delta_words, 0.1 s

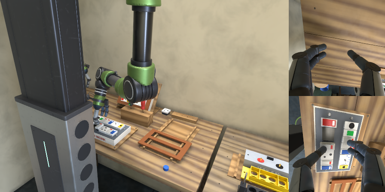R -213 575 967, -4 98 20, 30 -18 94, 52, tips 0 -35 145, 12 34 147, -12 35 147. L -416 552 1383, 0 100 0, 91 0 -41, 54, tips 0 36 146, 12 -34 147, -12 -35 147. Base. Camera 676, 1 41 91, 100 -3 0

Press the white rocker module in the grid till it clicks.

R right 4 down 6 away 9 tipnear 1 cw 1 tipright 8 open 1t500500500i500500500m500500500 L right 0 close 1t500500500i500500500m500500500 B500500500
